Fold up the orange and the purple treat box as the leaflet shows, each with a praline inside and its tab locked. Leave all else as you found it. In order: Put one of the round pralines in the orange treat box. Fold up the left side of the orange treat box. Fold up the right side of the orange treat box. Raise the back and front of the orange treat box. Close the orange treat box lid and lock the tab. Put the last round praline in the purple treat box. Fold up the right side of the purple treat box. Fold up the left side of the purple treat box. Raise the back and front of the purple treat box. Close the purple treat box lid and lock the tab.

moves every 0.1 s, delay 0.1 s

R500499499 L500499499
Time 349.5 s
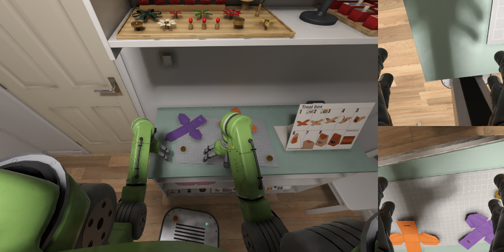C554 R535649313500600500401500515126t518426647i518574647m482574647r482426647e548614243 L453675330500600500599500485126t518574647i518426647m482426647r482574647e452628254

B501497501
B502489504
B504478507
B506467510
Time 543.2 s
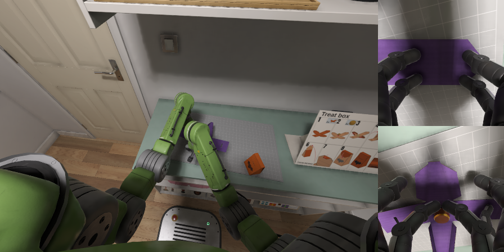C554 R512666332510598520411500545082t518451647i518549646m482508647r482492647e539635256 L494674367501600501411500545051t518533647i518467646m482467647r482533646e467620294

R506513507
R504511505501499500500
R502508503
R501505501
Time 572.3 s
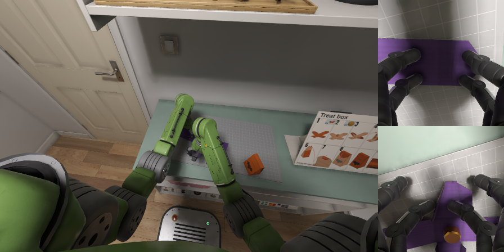C554 R514670326500600500411500545081t518451647i518549647m482516647r482484646e541629257 L494676367500600501411500545050t518533646i518467647m482467647r482533647e468623294

R495491511514500493500
R495499512512500494500
R496501508507500497500
R498500503r500501500
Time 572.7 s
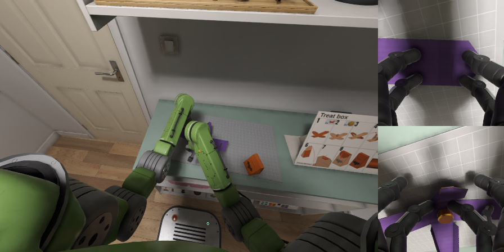C554 R512667332510598519411500545081t518451647i518549647m482516647r482483647e540631255 L494676367501600501411500545050t518533646i518467647m482467647r482533647e468623295

Rr500502500
hold
Rr500503500
Rr500503500
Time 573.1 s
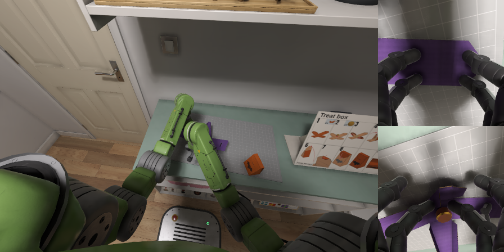C554 R512667332510598520411500545081t518451647i518549647m482516647r482484647e539632255 L494676367501600501411500545050t518533646i518467647m482467647r482533647e467623295

hold
hold
Rr500501499
Rm500505500r500498499
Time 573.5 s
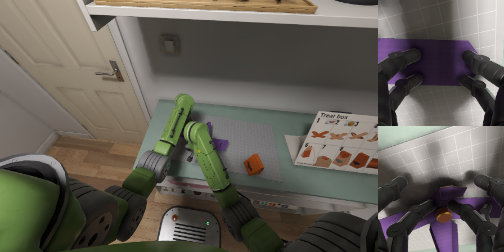C554 R512667332510598520411500545081t518451647i518549647m482516647r482485647e539632255 L494676367501600501411500545050t518533646i518467647m482467647r482533647e467623295

Rm500510501r500490501
Rm500510501r500489501
Rm500511501r500488502
Rm500510500r500488501
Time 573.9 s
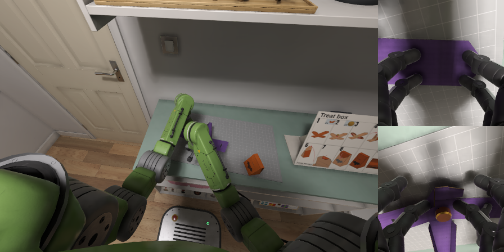C554 R512667332510598520411500545081t518451647i518549647m482525647r482476648e539632255 L494676367501600500411500545050t518533646i518467647m482467647r482533646e468623294

Rm500510500r500489500 Li500498502
Rm500510499r500490499
Rm500509499r500492499
Rr500495499 Li500497501
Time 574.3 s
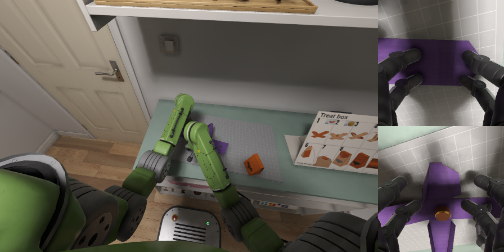C554 R512667332510598520411500545081t518451647i518549647m482536647r482463648e539632255 L494676367501600500411501545050t518533646i518467647m482467647r482533647e467623295

Rr500497499
hold
hold
Rm500488500r500512500
Rm500493502r500507502
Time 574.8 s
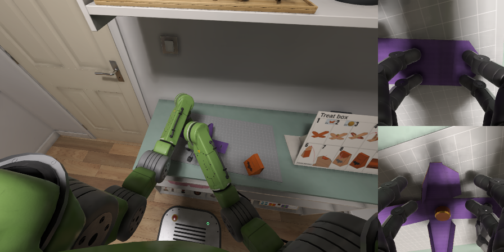C554 R512667332510598520411500545081t518451647i518549647m482541647r482460647e539632255 L494676367501600500411501545050t518533646i518467647m482467647r482533647e467623295

Rm500494502r500507502
Rm500493502r500507502
Rm500491501r500509501
Rm500490500r500510500
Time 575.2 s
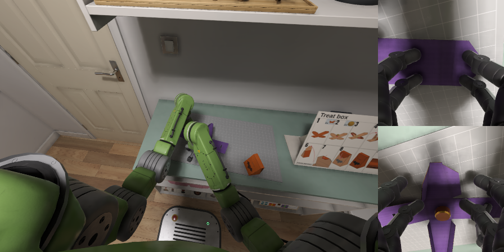C554 R512667332510598520411500545081t518451647i518549647m482531649r482470649e539632255 L494676367501600500411501545050t518533646i518467647m482467647r482533647e468623295

Rm500489499r500511499 Li500497500
Rm500489499r500511499
Rm500490499r500511499 Lr500500501
Rm500490499r500511498
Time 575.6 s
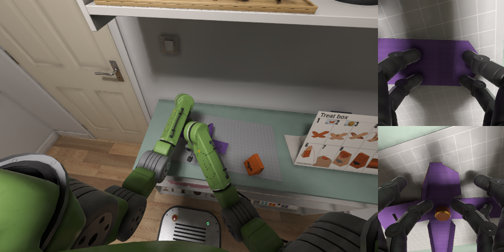C554 R512667332510598520411500545081t518451647i518549647m482519648r482482648e539632255 L494676367501600500411500545050t518533646i518467646m482467646r482533646e467623294

Rm500491498r500508498 Li500497501
hold
Rm500496499
Rr500501500 Li500498501
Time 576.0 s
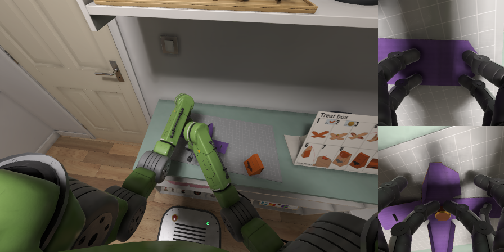C554 R512667332510598520411500545081t518451647i518549647m482510647r482491647e539632255 L494676367500600501411500545051t518533646i518466646m482467646r482533647e468623294

Lr500501500
hold
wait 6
R502506501
R503513503500500499500 Li500498501
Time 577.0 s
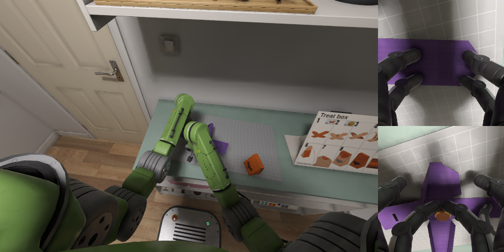C554 R512667332510598520411500545081t518451647i518549647m482508646r482492647e539632255 L494676367501600501411500545050t518533646i518467646m482467646r482533647e468623294

R503516504
R503514505
R503510504
R501506502
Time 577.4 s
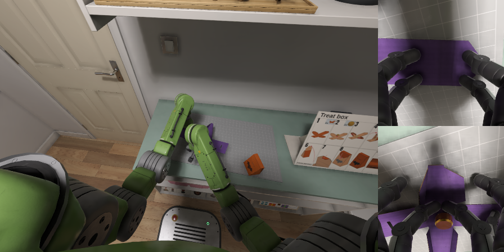C554 R513674334511598519411501545081t518451647i518549647m482508646r482492647e540634256 L494676367501600501411500545050t518533646i518467646m482467646r482533646e468623294

hold
R500500500
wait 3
Rt500511500i500491500
Rt500516500i500489500
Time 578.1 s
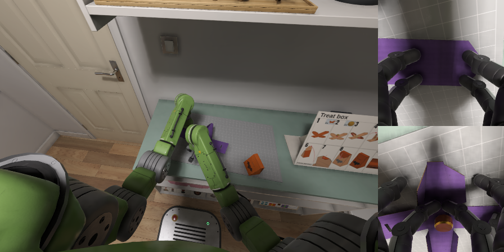C554 R514675335511597520411500545081t518451647i518549647m482508646r482492647e540634256 L494676367501600501411500545050t518533646i518467646m482467646r482533646e468623294

Rt500516500i500489500
Rt500513500i500491500
Rt500509500i500492500 Lr500501501
Ri500492500
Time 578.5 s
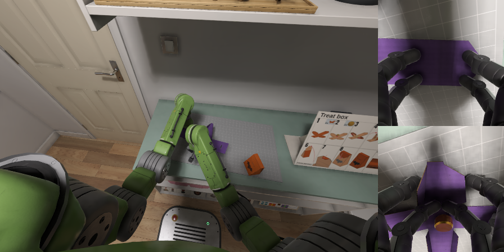C554 R514675335511597520411500545052t518469647i518537647m482508646r482492647e540634256 L494676367501600501411500545050t518533646i518467646m482467646r482533646e468623294

Rt500502500i500492500
Ri500493500
Ri500492499
Ri500491499r500501500
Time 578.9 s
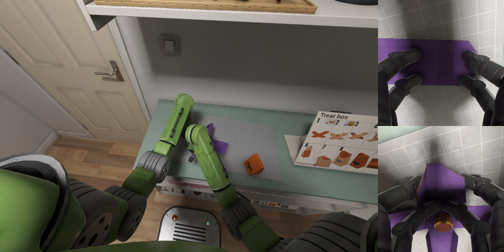C554 R513675335511597520411500545040t518474647i518530647m482508646r482492647e540634256 L494676367500600501411500545050t518533646i518467647m482467646r482533647e468623294

Ri500491498 Li500499501
Ri500491498
Ri500492498
Ri500495499r500501500 Lr500501500
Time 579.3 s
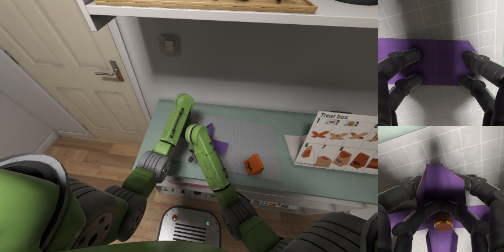C554 R513674335511597520411500545035t518474647i518525646m482508646r482492647e540634256 L494676367500600501411500545050t518533646i518467647m482467646r482533647e468623294

hold
R501500499499500501500i500505501r500500499
R501499499493500504500i500507501
R501497500486500507500i500507501r500499500
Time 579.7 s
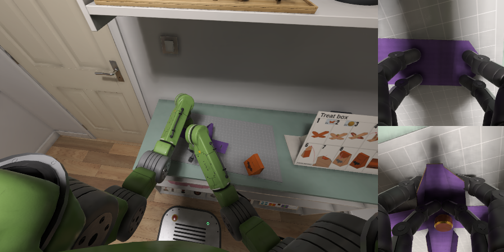C554 R514675335510598519411500546034t518474647i518524646m482508646r482492646e540634256 L494676367501600501411500545050t518533646i518467647m482467646r482533647e468623294

R501497501483499509500i500505501
R501497501483500509500i500501500m500501501r500500501
R501498500483500509500i500496500
R501498500483500509500
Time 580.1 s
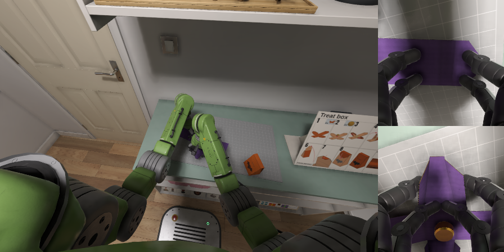C554 R514674334499600497411500545041t518474647i518532648m482507646r482492646e539629265 L494676367501600500411500545050t518533646i518467647m482467646r482533647e467623294

R501498501483500509500
R500498501484500508500
R500499500490500505500
R500500499496500502500t500503499m500501500r500498500
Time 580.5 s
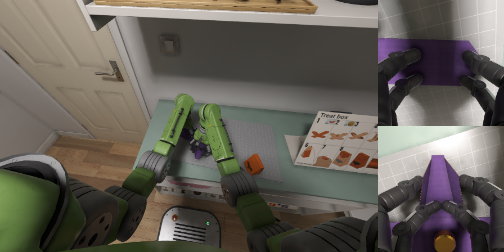C554 R514673334486595473411500545040t518473647i518529648m482507647r482493646e540622277 L494676366501600500411500545050t518533646i518467647m482467646r482533647e467623294

Rt500504498
Rt500506498i500497500m500502501r500497501
Rt500506497i500496499r500496501
Rt500499500i500497499m500498501r500501501 Li500498501
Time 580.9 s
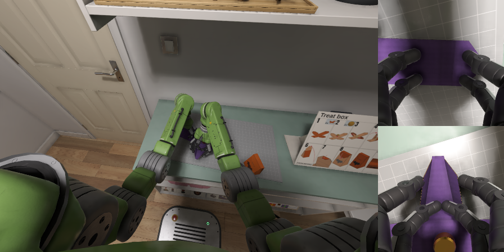C554 R514672334485594469411500545039t518473647i518529648m482508646r482493646e540620278 L494676366501600500411500545050t518533646i518467647m482467646r482533646e467623294

R500500499t500502500i500494498m500498499r500502499
R501500499t500507499i500488497m500492497r500508497
R501499499502500499500t500512497i500483495m500487493r500514493
R500498498505500498500t500512496i500483495m500485492r500514493e500500492 Lr500500501
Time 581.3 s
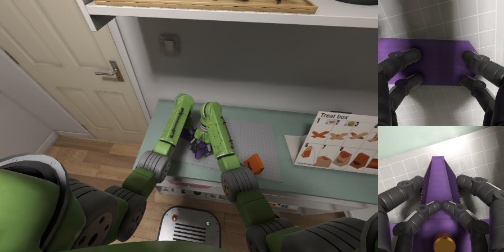C554 R514672334485594469411500545036t518473647i518526647m482507646r482494646e540620278 L494676366501600500411500545050t518533646i518467647m482467646r482533646e467623294

R500499497507500496500t500512496i500484495m500484492r500515492
R499499497510500495500t500510497i500485495r500515493
R499500497512500494500
R499500497512500494500m500484493r500516493
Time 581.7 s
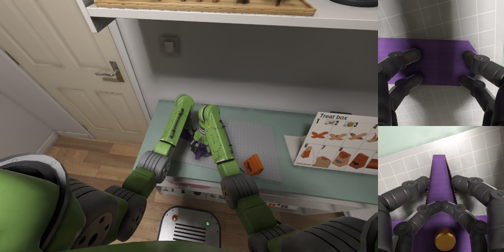C554 R514673334490597480411500545023t518480645i518520645m482505645r482495645e540623273 L494677366500600500411500545051t518533646i518467647m482467646r482533647e467623294

R499500497510500495500t500507498i500488497m500483493
R499500497508500496500r500517492 Li500499501r500501500
R499501498507500496500t500505499i500489497m500482492r500518492
R499502498507500496500t500505498m500482491r500519491
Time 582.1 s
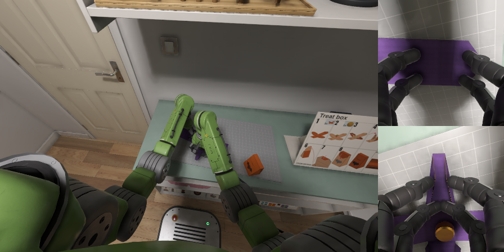C554 R514673334498600495411500545013t518485644i518515645m482505646r482494646e539628265 L494677367500600501411500545051t518533646i518467647m482467646r482533647e467623294

R499502498506500497500t500504499i500491497m500481491r500520491 Lr500501500
R499502498505499497500t500504499i500491497r500521491
R500501499504499498500
R500501499t500501500i500494498m500483492r500519492
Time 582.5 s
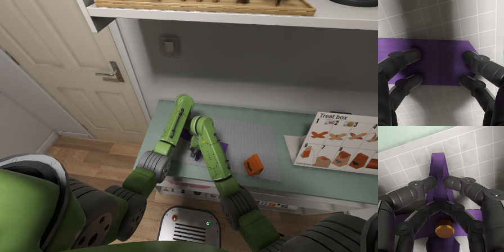C554 R513674333503600505411500545007t518488643i518512644m482504647r482494647e539630261 L494677367501600500411500545050t518533646i518467647m482467646r482533647e467623294

Rm500483493
Rt500498501i500499500m500487495r500514494
Rt500499501
Ri500498500r500515494
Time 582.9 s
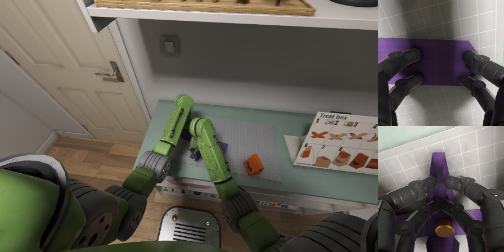C554 R513674333503600507411500545007t518488644i518512645m482504648r482494648e539631260 L494677367501600500411500545050t518533646i518467647m482467646r482533647e467623295

hold
R500500499503500499500t500501500
R500500499505500498500t500502500 Li500499500
R500500498504500498500
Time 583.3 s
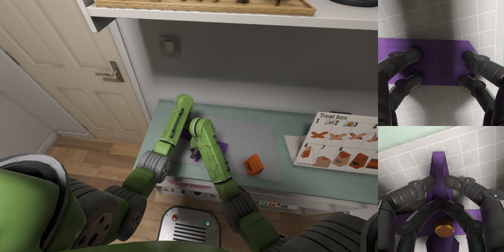C554 R513674333504600508411500545008t519487645i518512645m482505648r482494649e540631259 L494677367501600500411501545050t518533646i518467647m482467646r482533646e467623294

R499500499502500498500
R499500500501500499500i500497500
Li500499501r500501501
Rt500501499i500497499
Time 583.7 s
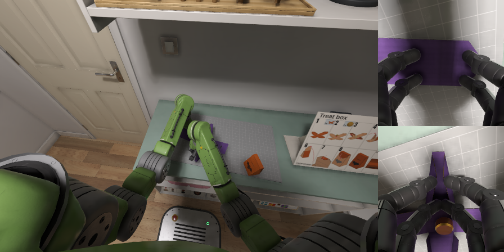C554 R513674333506599512411500545007t519488645i518511645m482505648r482494649e540632258 L494677367501600501411500545050t518533646i518467646m482467646r482533646e467623294

Rt500502499
Rt500505502i500495501m500504499r500497499
Rt500508503i500493501
Rt500508503
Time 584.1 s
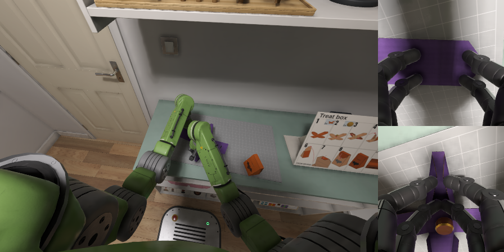C554 R513674333506599512411500545005t519490645i518511646m482505648r482493649e540632258 L494677367500600501411500545050t518533646i518467646m482467646r482533647e467623294

Rt500508501i500493500m500502499r500500498
Rt499505500i500494499m500503499r500501499
Rt499502497i500494498
hold
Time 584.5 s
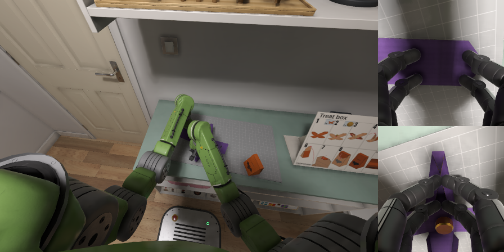C554 R513674333506599512411500545000t518495649i518507648m482508646r482492647e540632258 L494677367500600501411500545050t518533646i518467646m482467646r482533647e467623294

hold
Rt501496499i500502499m500499501
Rt502494499i500506499
Rt502492498
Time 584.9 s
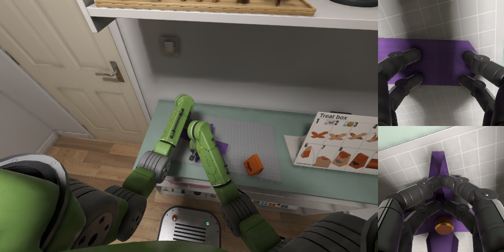C554 R513674333506599512411500545000t518494647i518507647m482510646r482492647e540632258 L494677367500600501411500545050t518533646i518467647m482467646r482533647e468623294

Rt502494499i500503499m500498500
Rt501498500i500499500m500497499 Lr500502500
Rt499503502i500497500m500496499
Rt497508503m500495499
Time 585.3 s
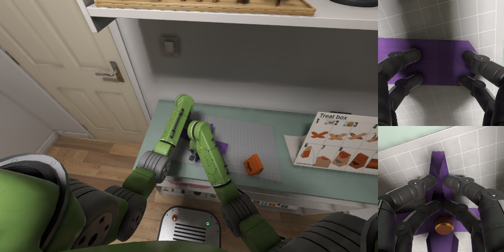C554 R513674333506599512411500545008t520486645i518511646m482509647r482492647e540632258 L494677367500600501411500545050t518533646i518467647m482467646r482533647e467623294

Rt495508502
Rt495509501m500496499
R500500500501500500500t499504499m500499499 Li500499501
R499499501503500499500t502498499m500501500
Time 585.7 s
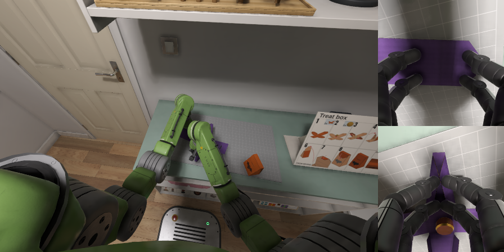C554 R513674333506599512411500545001t516492649i518509647m482506647r482492647e540632258 L494677367501600501411500545050t518533646i518467646m482467646r482534646e467623295

R498499501505500498500t503496498i500502500m500503500r500499500
R498498500507500496500t502496499i500503500m500503500 Lr500500501
R499496499505500497500t501496499i500504500m500504500r500497500 Li500498501r500500501
R500494499499500501500t500497500i500503500m500504500r500497500 Li500498501r500500501
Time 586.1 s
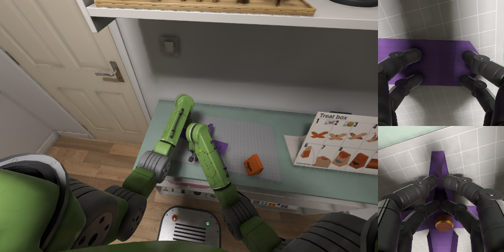C554 R513673333508598517411500545003t518490648i518509646m482507647r482491647e540633255 L494677367501600500411500545049t518533646i518468646m482467646r482534646e467623294

R499491498493500504500t500493499i500508500m500509500r500492500 Li500498501
R497489494488500506500t500489499i500512500m500513500r500488500
R495490490487500506500t500486499i500516500m500517500r500484500
R494493488489500506500t500484500i500518500m500518500r500482500 Lr500500501
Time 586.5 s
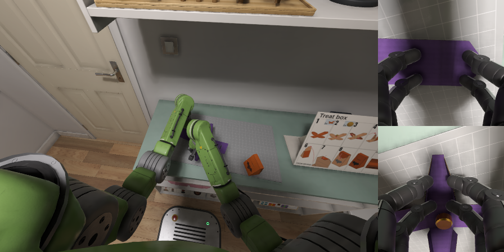C554 R512670332505599510411500545020t519481647i518518647m482516646r482484647e539630258 L494677367500600501411500545050t518533646i518467647m482467646r482533647e467623294

R494497487490500505500t500484500i500519500m500519500r500481500
R494498487490500505500t500485500i500516500m500517500r500483500 Li500498501
R495499490492500504500i500510500 Lr500499500
R498502494m500506500 Lr500500499
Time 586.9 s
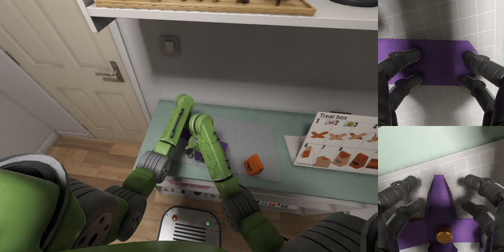C554 R509668326497600494411500545061t519462647i518539647m482537647r482463647e539627261 L494677367500600501411500545050t518533646i518467647m482467646r482533647e468623294

R500505498
R500508499
R500509500
R500512499 Li500497501
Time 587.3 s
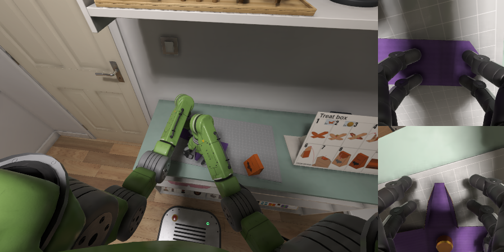C554 R509670324496599491411500545070t519457647i518543647m482543647r482457647e539627261 L494677367501600500411500545050t518533646i518467647m482467646r482533646e467623294

R500513500 Lr500500501
R499512500
R500509499
Re501488498
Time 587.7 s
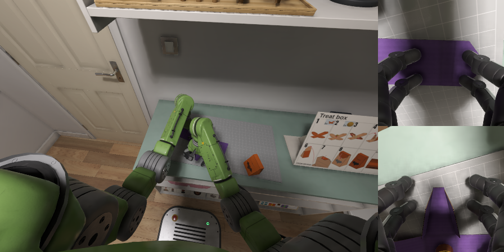C554 R508675324496599491411500545070t519457647i518543647m482543647r482457647e539630261 L494677367501600500411500545050t518533646i518467647m482467646r482533646e467623294

Re501486499
hold
Li500497501
R500500500t500505500i500495500m500495500r500505500
R501500501
Rt500505500i500495500m500495500
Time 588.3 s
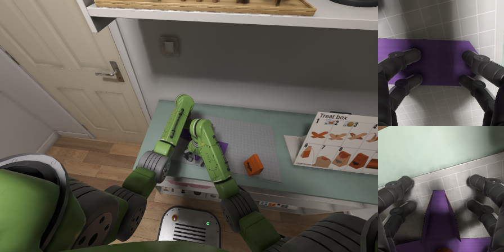C554 R508676324496599491411500545068t519458647i518542647m482543647r482457647e540631260 L494677367500600501411500545050t518533646i518467647m482467646r482533647e467623294

R500500499t500505500i500495500m500495500r500505500
R499500499t500505500i500495500m500495500r500505500
R500500500t500505500i500495500m500495500r500505500
Rt500505500i500495500m500495500r500505500
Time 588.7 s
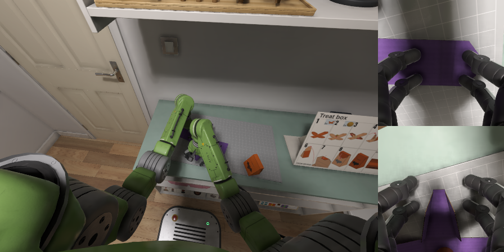C554 R509676325496600491411500545055t519465647i518536647m482536647r482462647e540631260 L494677367500600501411500545050t518533646i518467647m482467646r482533647e467623294

R500500499t500505500i500495500m500495500r500505500 Lr500501500
Rt500505500i500495500m500495500r500505500
R500500500t500506500i500495500m500495500r500505500
R500498500t500506500i500495500m500495500r500505500
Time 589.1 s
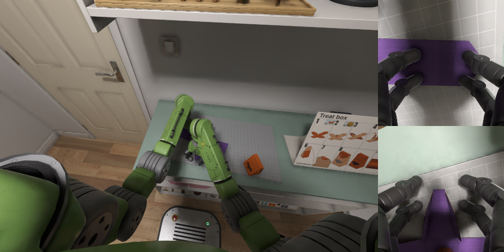C554 R509676325496600491411500545044t519471647i518531647m482531647r482467647e540631260 L494677367500600501411500545050t518533646i518467647m482467646r482533646e467623294

R500495500501500500500t500506500i500494500m500495500r500506500
R501490501502500499500t500506500i500494500m500495500r500506500 Li500496501
R502484504t500506500i500494500m500495500r500506500
R504480508502500499500t500506500i500494500m500495500r500506500e499486506 Le500503499
